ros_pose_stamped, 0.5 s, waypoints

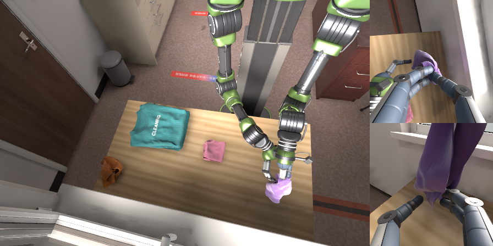R 605 120 964, 85 35 -40, 45 -87 19, 31, tips 0 -25 145, 12 24 147, -12 24 147. L 635 104 1142, 35 24 -91, 92 -29 27, 0, tips 0 5 145, 12 -6 147, -12 -7 147. Base. Camera 881 -146 2022, -41 -20 -89, -21 97 -11
right_pose: {position: {x: 0.6046, y: 0.1200, z: 0.9635}, orientation: {x: -0.801, y: -0.247, z: -0.543, w: 0.048}}
right_gripper: {position: 0.0313}
right_thumb: {thumb_x: 0.0000, thumb_y: -0.0245, thumb_z: 0.1454}
right_index: {index_x: 0.0115, index_y: 0.0240, index_z: 0.1469}
right_middle: {middle_x: -0.0115, middle_y: 0.0237, middle_z: 0.1468}
left_pose: {position: {x: 0.6349, y: 0.1039, z: 1.1419}, orientation: {x: 0.775, y: 0.594, z: 0.216, w: 0.011}}
left_gripper: {position: 0.0000}
left_thumb: {thumb_x: 0.0000, thumb_y: 0.0053, thumb_z: 0.1446}
left_index: {index_x: 0.0115, index_y: -0.0055, index_z: 0.1473}
left_middle: {middle_x: -0.0115, middle_y: -0.0067, middle_z: 0.1467}
base: {forward: 0.0000, left: 0.0000, turn_left: 0.000}

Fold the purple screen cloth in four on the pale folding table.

right_pose: {position: {x: 0.6085, y: 0.1216, z: 0.9617}, orientation: {x: -0.801, y: -0.247, z: -0.543, w: 0.049}}
right_gripper: {position: 0.0317}
right_thumb: {thumb_x: 0.0000, thumb_y: -0.0248, thumb_z: 0.1455}
right_index: {index_x: 0.0115, index_y: 0.0244, index_z: 0.1470}
right_middle: {middle_x: -0.0115, middle_y: 0.0236, middle_z: 0.1469}
left_pose: {position: {x: 0.6348, y: 0.1039, z: 1.1420}, orientation: {x: 0.775, y: 0.594, z: 0.216, w: 0.011}}
left_thumb: {thumb_x: 0.0000, thumb_y: -0.0112, thumb_z: 0.1360}
left_index: {index_x: 0.0115, index_y: 0.0095, index_z: 0.1402}
left_middle: {middle_x: -0.0115, middle_y: 0.0070, middle_z: 0.1405}
